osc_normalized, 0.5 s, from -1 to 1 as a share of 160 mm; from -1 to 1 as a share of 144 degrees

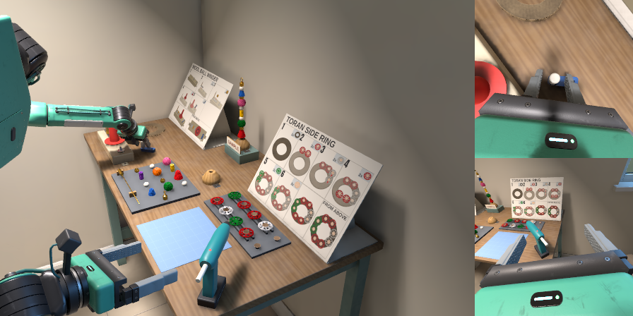R 493 -143 265, 68 71 -19, 73 -67 12, 110. L 154 804 33, 12 60 -79, 98 -19 0, 42. Base. Camera 693 -655 742, -8 88 -46, 100 9 0

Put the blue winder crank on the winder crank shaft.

[0.000, 0.000, 0.000, 0.000, 0.000, 0.000, -1.00, 0.003, -0.001, 0.066, -0.003, 0.000, 0.000, 0.99, 0.000, 0.000, 0.000]
